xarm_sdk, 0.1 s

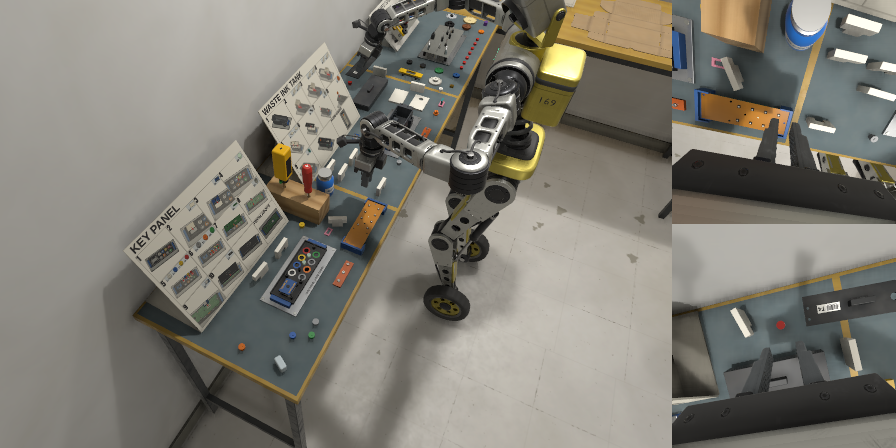R 597 -149 945, 31 -1 -95, -2 -100 1, 33. L 334 422 969, 3 1 -100, -1 -100 -1, 16. Base. Camera 27 1329 1960, 25 -57 -78, -90 -43 2
right.set_servo_cartesian([596.8, -149.5, 945.1, 179.7, -18.1, -1.0])
right.set_gripper_position(255)
left.set_servo_cartesian([333.9, 421.7, 968.6, -179.5, -1.6, -0.8])
left.set_gripper_position(126)
base.move(0.0, 0.0, 0.0)

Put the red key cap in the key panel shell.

right.set_servo_cartesian([608.8, -141.2, 934.5, 179.6, -19.9, -0.9])
left.set_servo_cartesian([329.9, 402.1, 971.4, -179.9, -0.2, -0.6])
